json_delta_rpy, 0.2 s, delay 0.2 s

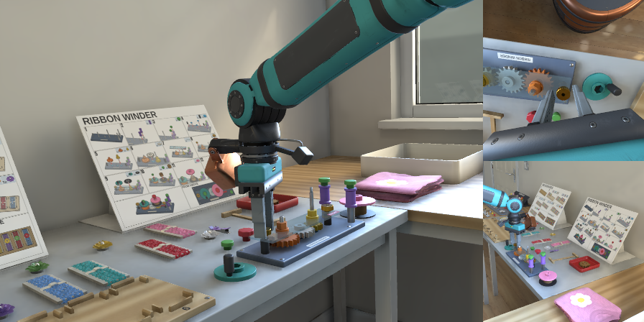R 552 -82 60, 0 0 -100, -44 90 0, 35. Camera -60 538 311, 72 -68 -15, -69 -72 -6

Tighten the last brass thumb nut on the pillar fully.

{"arm": {"position": {"x": -0.1, "y": 0.0, "z": 0.0}, "rotation": {"roll": 0.1, "pitch": -0.1, "yaw": 23.2}}}
